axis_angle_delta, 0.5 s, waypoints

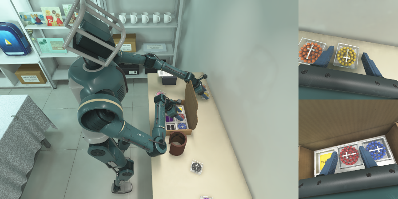R 490 -5 42, 68 -8 -73, -11 -99 1, 57. L 732 175 29, 70 -12 -71, -17 -99 0, 73. Base. Camera 183 -682 960, 10 67 -73, 99 -14 0

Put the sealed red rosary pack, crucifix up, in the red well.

right position: 0.0 0.0 -0.9; gripper: 4.7
left position: 0.1 0.1 0.0
base: 0.0 0.0 0.0
